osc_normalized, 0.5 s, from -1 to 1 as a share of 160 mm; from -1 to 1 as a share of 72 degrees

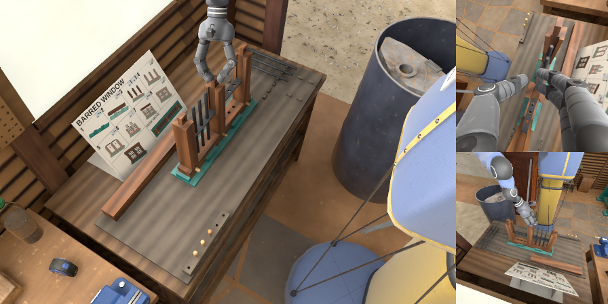R 734 -170 382, -17 49 -86, 98 14 -11, 14, tips 0 -19 176, 15 18 178, -15 17 178. Base. Camera 344 605 1239, 22 -51 -83, -91 -41 0

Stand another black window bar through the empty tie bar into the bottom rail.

[-0.323, -0.533, -0.075, 0.022, -0.318, 0.055, 0.82, 0.000, 0.000, 0.000, 0.000, 0.000, 0.000, 0.000, 0.000, 0.000, 0.000, 0.000, 0.001]
